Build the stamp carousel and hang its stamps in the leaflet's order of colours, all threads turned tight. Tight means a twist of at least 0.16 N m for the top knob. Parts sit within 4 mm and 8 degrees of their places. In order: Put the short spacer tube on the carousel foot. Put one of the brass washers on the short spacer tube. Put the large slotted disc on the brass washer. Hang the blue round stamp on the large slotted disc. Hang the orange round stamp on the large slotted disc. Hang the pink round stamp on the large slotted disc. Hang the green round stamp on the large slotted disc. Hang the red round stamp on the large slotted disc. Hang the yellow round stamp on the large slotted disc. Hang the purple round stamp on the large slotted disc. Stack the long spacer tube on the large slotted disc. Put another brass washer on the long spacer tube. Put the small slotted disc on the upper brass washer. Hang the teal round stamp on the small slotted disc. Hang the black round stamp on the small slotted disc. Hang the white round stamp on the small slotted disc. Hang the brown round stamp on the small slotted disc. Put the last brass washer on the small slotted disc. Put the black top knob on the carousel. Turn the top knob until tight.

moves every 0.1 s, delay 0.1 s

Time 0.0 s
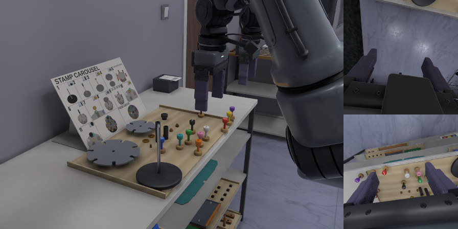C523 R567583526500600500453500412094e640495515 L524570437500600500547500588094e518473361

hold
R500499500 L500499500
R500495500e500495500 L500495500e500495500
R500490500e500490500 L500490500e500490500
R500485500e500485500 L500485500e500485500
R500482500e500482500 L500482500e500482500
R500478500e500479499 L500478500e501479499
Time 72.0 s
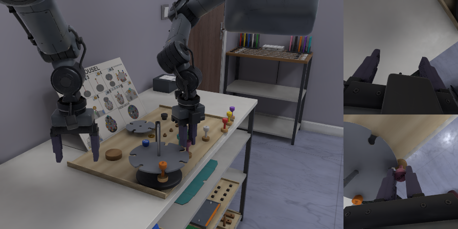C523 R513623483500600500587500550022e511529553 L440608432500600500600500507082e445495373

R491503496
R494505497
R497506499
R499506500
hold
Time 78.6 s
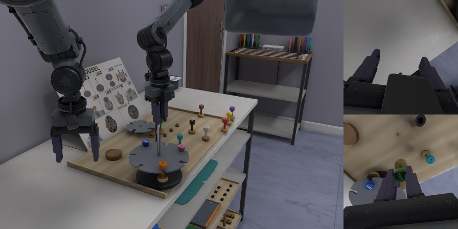C523 R486616509500600500576500565022e515512568 L440608432500600500600500507082e445495373

R460500469
R460499467
R464499464
R468500461
R473501459
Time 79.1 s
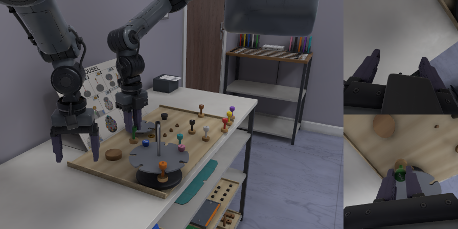C523 R467616492500600500576500565022e501513551 L440608432500600500600500507082e445495373

R478502460
R489509468
R498516477
R505517489
R506513496
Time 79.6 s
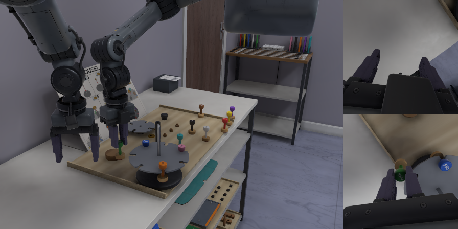C523 R460621475500600500576500565022e494518532 L440608432500600500600500507082e445495373

R504507500
hold
hold
hold
R505500500
R510499500
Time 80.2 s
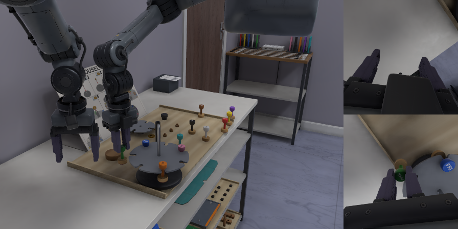C523 R462624474500600500576500565022e494520531 L440608432500600500600500507082e445495373

R513500500e501498505
R514500499
R514500499
R513501500
R510503500
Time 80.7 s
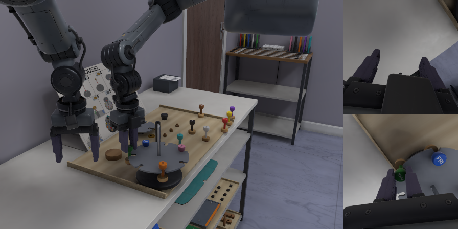C523 R469624474500600500576501565022e496520534 L440608432500600500600500507082e445495373

R506505500
R503506500
R501506500
hold
hold
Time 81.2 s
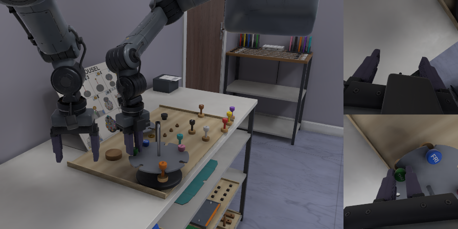C523 R472626474500600500576500565022e497522534 L440608432500600500600500507082e445495373

hold
R499500500500500500519
hold
hold
hold
hold
